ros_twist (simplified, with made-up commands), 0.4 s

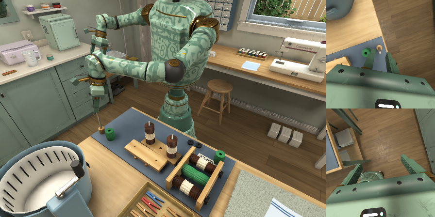R 434 -270 220, 43 8 -90, 19 -98 0, 110. L 601 147 165, 25 -6 -97, -24 -97 -1, 30. Base. Camera 728 828 650, -46 -64 -62, -81 59 0

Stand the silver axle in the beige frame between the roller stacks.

right_twist: {linear: {x: 0.000, y: 0.000, z: 0.000}, angular: {x: 0.00, y: 0.00, z: 0.00}}
right_gripper: {position: 0.110}
left_twist: {linear: {x: 0.006, y: -0.001, z: -0.043}, angular: {x: 0.00, y: 0.00, z: 0.00}}
left_gripper: {position: 0.030}
cmd_vel: {linear: {x: 0.000, y: 0.000}, angular: {z: 0.000}}
